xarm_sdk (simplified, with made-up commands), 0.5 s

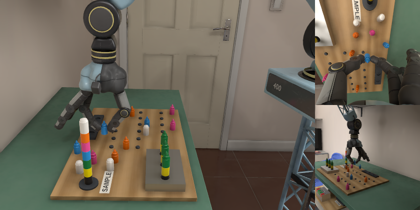R 675 -69 89, 4 -1 -100, 96 -27 4, 13, tips 0 -20 175, 30 112 167, 0 17 177, -30 111 168. Camera 679 599 425, -20 -90 -39, -98 21 3
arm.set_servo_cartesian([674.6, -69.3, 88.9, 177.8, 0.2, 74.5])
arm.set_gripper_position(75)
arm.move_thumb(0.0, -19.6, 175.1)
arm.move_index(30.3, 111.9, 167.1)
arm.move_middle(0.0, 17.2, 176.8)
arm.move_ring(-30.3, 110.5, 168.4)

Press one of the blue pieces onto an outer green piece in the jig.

arm.set_servo_cartesian([568.6, -9.2, 129.5, 178.2, 0.2, 74.6])
arm.set_gripper_position(3)
arm.move_thumb(0.0, -14.5, 173.0)
arm.move_index(30.3, 97.8, 174.8)
arm.move_middle(0.0, 8.3, 173.5)
arm.move_ring(-30.3, 99.1, 174.4)
